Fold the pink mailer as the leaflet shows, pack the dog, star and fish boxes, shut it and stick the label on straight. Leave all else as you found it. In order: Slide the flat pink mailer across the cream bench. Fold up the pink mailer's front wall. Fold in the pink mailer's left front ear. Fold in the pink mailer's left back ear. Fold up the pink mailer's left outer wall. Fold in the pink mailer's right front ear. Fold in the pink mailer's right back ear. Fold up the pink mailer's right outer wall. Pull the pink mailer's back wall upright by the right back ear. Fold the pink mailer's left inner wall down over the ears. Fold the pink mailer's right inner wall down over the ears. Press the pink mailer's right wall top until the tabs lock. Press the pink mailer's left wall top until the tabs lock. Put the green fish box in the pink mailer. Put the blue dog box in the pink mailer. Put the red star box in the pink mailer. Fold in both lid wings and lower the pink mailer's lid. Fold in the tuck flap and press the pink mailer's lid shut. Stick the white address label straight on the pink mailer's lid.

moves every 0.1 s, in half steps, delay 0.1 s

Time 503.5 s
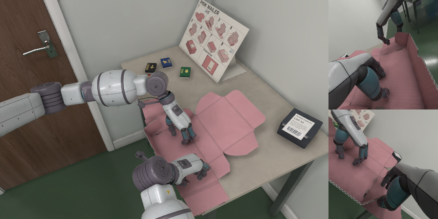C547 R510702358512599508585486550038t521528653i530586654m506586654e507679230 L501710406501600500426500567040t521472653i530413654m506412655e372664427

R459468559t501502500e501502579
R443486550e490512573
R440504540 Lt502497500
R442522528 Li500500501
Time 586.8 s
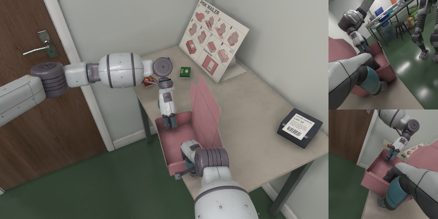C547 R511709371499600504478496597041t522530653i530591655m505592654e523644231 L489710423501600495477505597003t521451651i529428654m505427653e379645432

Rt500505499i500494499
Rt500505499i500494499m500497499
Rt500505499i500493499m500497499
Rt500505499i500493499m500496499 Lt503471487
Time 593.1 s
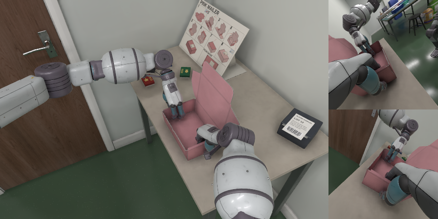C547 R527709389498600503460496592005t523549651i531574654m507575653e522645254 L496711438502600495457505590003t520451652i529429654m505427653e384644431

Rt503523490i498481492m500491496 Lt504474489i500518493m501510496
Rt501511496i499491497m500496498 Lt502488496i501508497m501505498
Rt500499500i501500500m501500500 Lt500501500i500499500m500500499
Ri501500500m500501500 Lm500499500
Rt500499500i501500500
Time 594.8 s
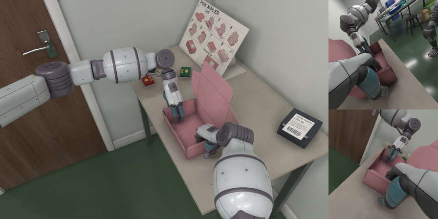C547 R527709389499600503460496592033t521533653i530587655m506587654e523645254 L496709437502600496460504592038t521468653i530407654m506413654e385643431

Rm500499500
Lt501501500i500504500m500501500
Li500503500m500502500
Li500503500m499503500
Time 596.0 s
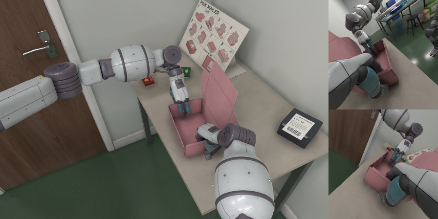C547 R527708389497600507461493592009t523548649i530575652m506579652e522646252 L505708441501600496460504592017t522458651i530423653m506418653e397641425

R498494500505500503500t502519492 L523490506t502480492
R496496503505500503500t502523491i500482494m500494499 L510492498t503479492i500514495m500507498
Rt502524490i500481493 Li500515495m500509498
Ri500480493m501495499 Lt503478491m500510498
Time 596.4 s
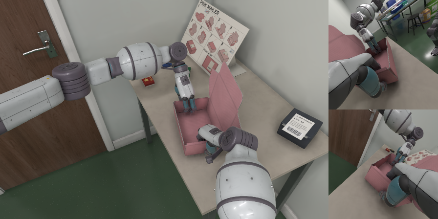C547 R528708388495599510461489592004t523549649i529575652m506573650e522647250 L509706444501600496460504592006t522451649i529429651m506422652e406638421

Rt502525489i500479492m501495499 Lt503476490i500516494m500510497
Rt502526489i501478492 Lt503475490i500516494m500511497
Rm500495499 Lt504474490i500517494
Lm500512496
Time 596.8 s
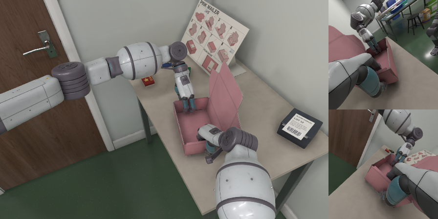C547 R527708389495599511462488592003t523549650i529575653m507571651e522648250 L509706444501600497460504592005t522452650i530430652m506423653e406638421

hold
Lt503473488
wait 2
R496500503496498499500 L477504486
R497500505491498495500 L451510476
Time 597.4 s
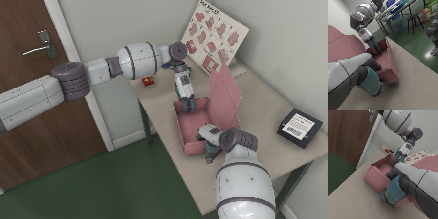C547 R527708389495599511462488592003t524549650i531575654m506570652e522648250 L509706444501600497460504592005t522452650i531431653m505424654e406638421

R495500507489498494500 L432512471
R495500509489498494500 L439510472500498498500e406512542
R497512507485498494500t502527487m500493496 L462518480507498503500
R499524504481498493500 L488526490515500508500
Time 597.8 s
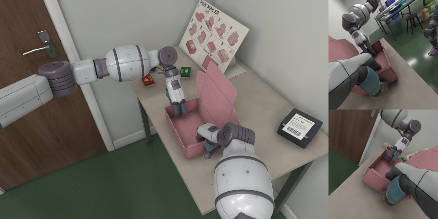C547 R527708389499600504461496592003t522549651i531572653m506572652e523645254 L498708439502600498460503591004t523453651i531430653m505428653e387642430

R501530504478500491500t504528487i498482492 L503530493518502509500
R501540504478500491500 L503538495518500509500
R501548504483500495500i498481492m500493498 L504546497513500508500t502472487i499517492m501505498
R502554502485500496500 L504552499510500509500
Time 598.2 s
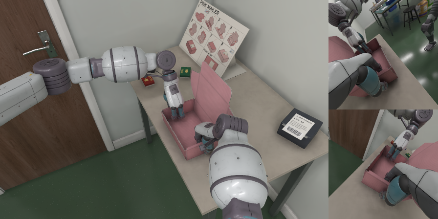C547 R527709389504600492461509592003t521549650i530572653m506572651e522641261 L496709438498600510459490591003t523454651i530431653m505429651e385640431

R504554499e496504515 L502552502505502507500
R506546499 L503544504
hold
hold
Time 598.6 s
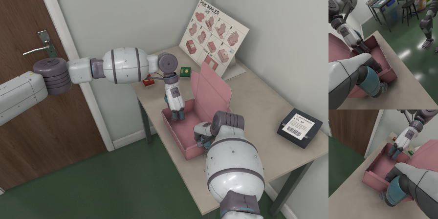C547 R526710390506599488461514591003t521547651i528571652m505571651e522640264 L496711437495599515460485590003t522456651i531433651m506431651e386640431

R506522499
R506504499498500502500t504522491i501487495m501496499
R506500499t501508497i500495498m500498499
R506500499500500502500t500500499i500499500m500499500
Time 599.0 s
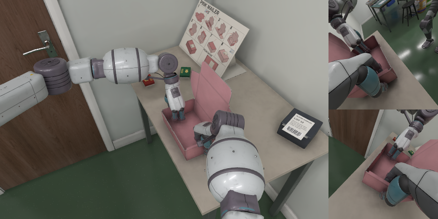C547 R526710389505599487461514591004t521548651i529571652m506572651e522640264 L496711437495599514460485590003t523456651i531433650m506431650e386640431

R506498499507500503500t500499500i499499499m500499499
R508498499515500506500t500499500i500499499m500500499
R508498497520500509500i500499499
R506498497518500509500t500498500i500501499m500502499
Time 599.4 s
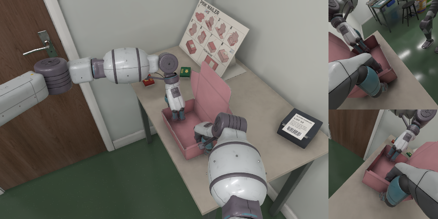C547 R526709389503600493461508592008t521546651i528574653m506574652e522641260 L496711437495599514460485590003t523456651i531434650m506431650e386639431

R506496499515500508500t500491501i500507501m500507501
R504494501511500506500t500487502i501512502m500512502
Rt500488502i501514502m500512502
R503504504i501507501m500506502
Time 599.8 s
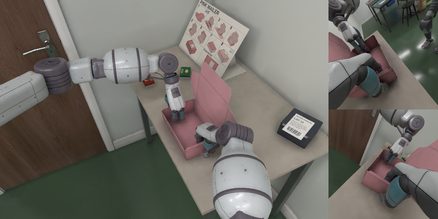C547 R526707389498600504460495592021t521539652i529580653m505581652e522645254 L496711437494599514460485590003t523456651i531434650m506431650e386639431

Rt500496501i501501500m500500501
Ri500497500
R505506503
hold
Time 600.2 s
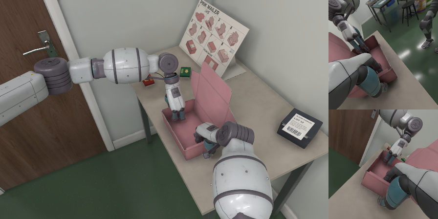C547 R526707389498600505461495592035t521531653i530587654m505586654e522646254 L496711437494599514460485590003t523456651i531434650m506431650e386639431

R505508505
R505510507e503492504
R508512509e501496504
hold
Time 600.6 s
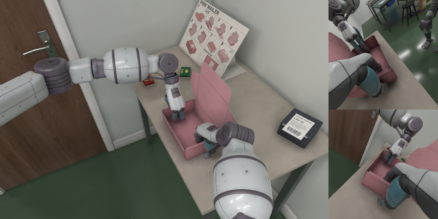C547 R526707389498600505461495592034t521531653i529585654m505585654e522645254 L496711437494599514460485590003t523456651i531434650m506431650e386639431

hold
hold
R503462504
R503418504502500502500
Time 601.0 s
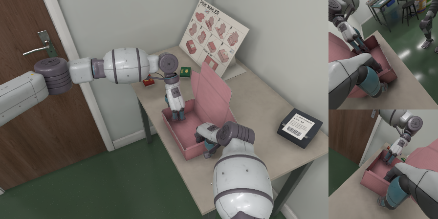C547 R527707389498600505461495592034t521531653i529585654m505585654e522645254 L496711437494599514460485590003t523456651i531434650m506431650e386639431

R503404495513500504500e511470466
R501434482522500511500t501502500i500499500m500499500e507494442
R509470470522500513500t501501500m501500500
R515500469518500511500t501510498i500495499m500497499
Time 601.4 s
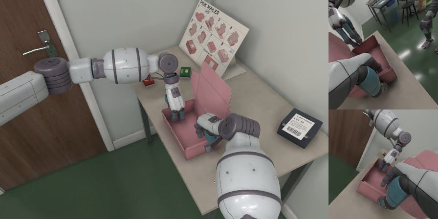C547 R526690388495599513461486591034t521531653i529585654m505585654e524640248 L496711437495599514460485590003t523456651i531434650m506431650e386639431

R513522484511500506500t500501500i501500500m500499500
R508532499505500503500m500500501
R503536506t501510498i500494499m500497500
R503536506t500499500i500500501m500499500
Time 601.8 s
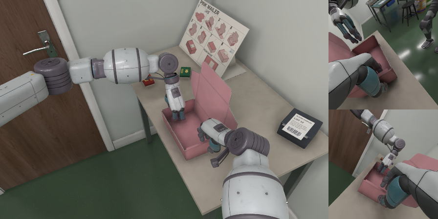C547 R527691383491597523462476589029t521535653i530584654m506584654e523645240 L496711437494599514460485590003t523456651i531434650m506431650e386640431

R505536505t500501500i500501500
R505544503t499494501i500501501m500500501
R505552503
R505560503m500499503
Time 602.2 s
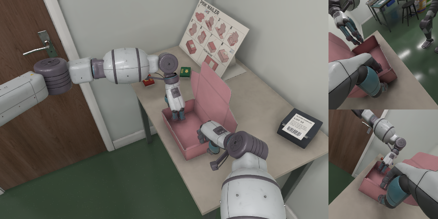C547 R527694384491597524462474589026t521536653i530582654m506583653e522648240 L496711437495599514460485590003t522456651i531434650m506431651e386640431

R507570503e495514507
R506576501e497510509
R506576501m500499504e497510509
Re496514511
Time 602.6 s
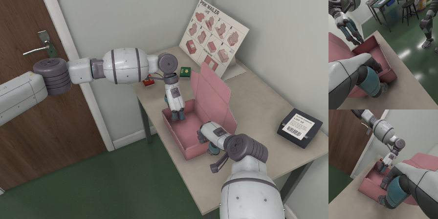C547 R527694384490596527462471588027t521534653i530581654m506582652e522649239 L496711437495599515460485590004t522456651i531434650m506431651e387640431

Rm500499505
Ri500501501
Rm499499506 L501542506496500501500
L499542508485500496500
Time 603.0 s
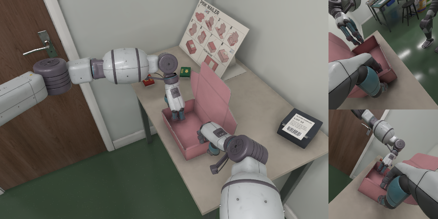C547 R527694384490595528462470587027t521534653i530581654m506582652e522650239 L496711437495599515460485590003t522456651i531434650m506431651e387640431

Rm499499506 L498544512472502490500
Rm500499506 L498542512465502487500
Ri500502500 L498542512468502489500
Rm500500507 L499542508481502493500
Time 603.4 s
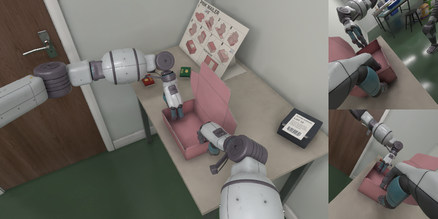C547 R527694384491595529461470587026t521534653i530581655m506582653e522650239 L496711437502600499459501591003t522455651i531432651m506430651e385644430

Ri500503500 L503542506492502499500
hold
Ri499500500m499502507
Ri500499500 L502538502
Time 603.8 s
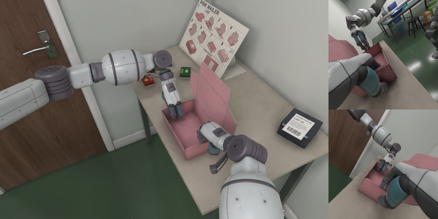C547 R527694384491595529461470587027t521534653i530583655m506581654e522649239 L496711438506599491460511591003t521453650i531431652m506429652e386647429

Ri500498500 L502520502e497496505
L504502501498504502500t503478492i499513495m500504498
Rm499503507 L504500501t501493498i499505499m500502500
R509510505500500500500m499504507 L509512507500500500500t500500499i500500499m500500499
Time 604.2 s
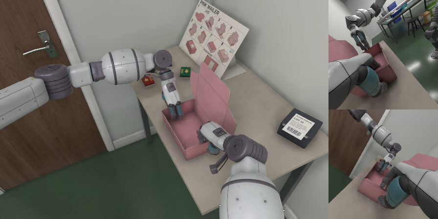C547 R527694384491595529461470587026t521534653i530582655m506580654e522649238 L496711438505599491460510591004t522454650i531430652m506429652e385645430

Rm499505507 L509516507500498502500t500500499i500500499m500499499
Rm499506504 Lm500500499
Rm500501498
Rm500499496 L496508503i500501500
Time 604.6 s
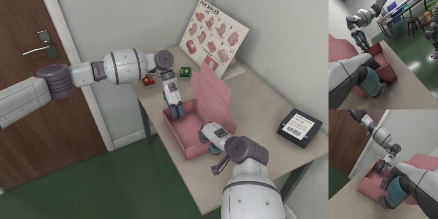C547 R528695385491595530461468587028t521534653i530581655m505585661e522651238 L497711438504600491460510591007t522455650i531429652m506428651e385645430

R498504500496500501500 Lt500502500i500497500m500497500
Rm501498496 L500504502502502502500t500510502i500490502m500490502
L500500502505504503500t500515503i500484503m500486503
Ri500501500 L500498502505502503500t500517503i499483502m500490502
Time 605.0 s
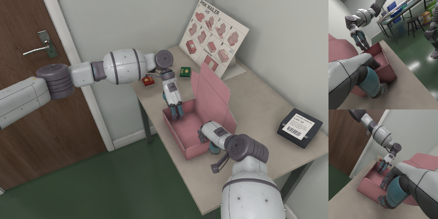C547 R528695385491595529461470587028t521534653i530581655m505584656e522650239 L497711438504600492460509591012t522457650i531426652m506424652e386645430

Rm500499499 L498498502505500503500t500514502i499487501m500496501
R500506500m500499500 Lt500510501i499495500m500499500
L500498500t500499500i500503500
Ri500499500 L500496500t500495500i500506500m500501500
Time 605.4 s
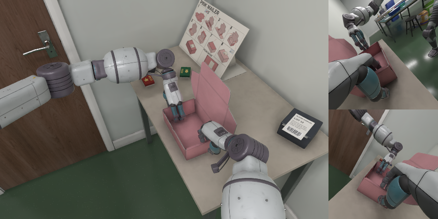C547 R528695385491595528461470587028t521534653i530582655m506582654e522650239 L496710438502600495461506592044t521475653i530408654m506414655e386644430

L500492500
hold
Lm500502500
Rm500498499 L500502500i500501500
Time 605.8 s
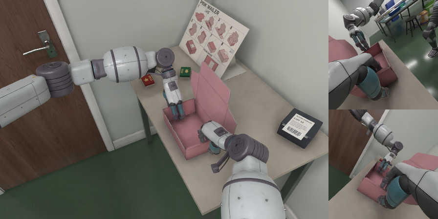C547 R528695385491595529461470587028t521534653i530582655m506583655e522650239 L496709438502600495461506592037t522470653i530414655m506413655e386643430

hold
Ri500498499 Lm500502499
Li500501500
hold
L498504500
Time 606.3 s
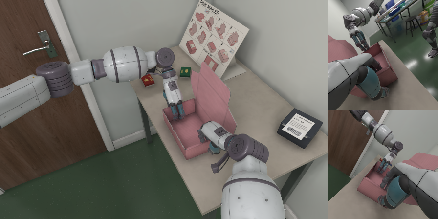C547 R528695385490595529461470587027t521534653i530582654m506582654e522650239 L496709438502600495461506592036t522470653i530414655m506414655e386643430

Rm499498500
hold
hold
R497496494490502502500
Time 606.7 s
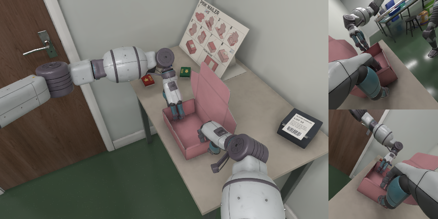C547 R528695385491595529461470587027t521534653i530582654m505582654e522650239 L496709438502600495461506592035t522470653i530414655m506414654e385643430

R494490491482504501500i501498500
R495500493486504500500m501498500
R497514496i500500501e502492502 L502502502
R500522498i499501500 L517500507502502500500
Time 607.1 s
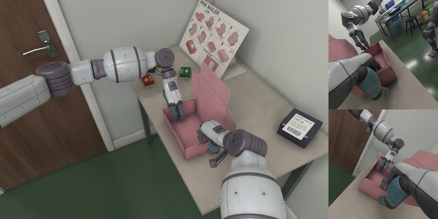C547 R527694384491597521463477590026t521534653i531580654m505582654e523646240 L496709438502600495461506592035t522470653i530414655m506414654e386643430

R500528498 L533500513
R500528498i500502500 L543500517502500502500
Rm501498501 L546504519504500501500
L548502520504500501500
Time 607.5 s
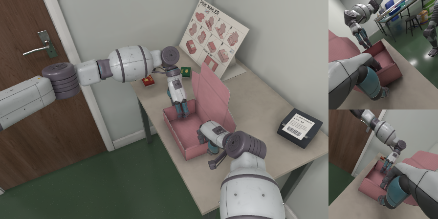C547 R527694384491597523463475590027t521534653i530581654m505582654e523647239 L502708441502600496462505592035t522470653i530414655m506415654e393642427

L544502519504500501500
L528502512
Ri500502501m501498502
hold
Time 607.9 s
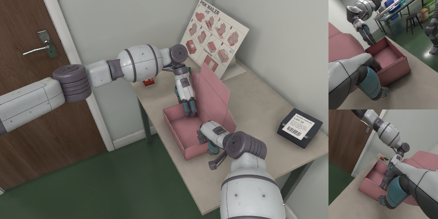C547 R527694384491597523463475590027t521534653i530581654m506582654e523647239 L509708443501600497462503592035t522470653i530414655m506415654e407640420

Lt500498500i500502500
Lt500497500
Ri499500500m500498502 L502502502t501487497i500508498m500504499
Lt502478494i500514496m500507498
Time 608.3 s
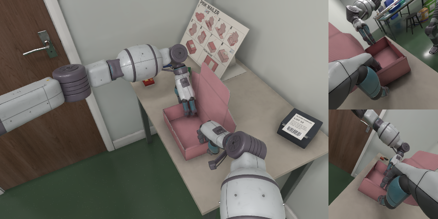C547 R527694384491597523463475590028t521534653i530583655m506582654e523647239 L509708444502600498462503592033t522468653i530415655m506415654e407640420

Lt502477493i500515496m500508498
Ri500499500 Lt501489497i500508498m500504499
Lt501488496i500510497m500505499
Lt501486495i500512496m500505499
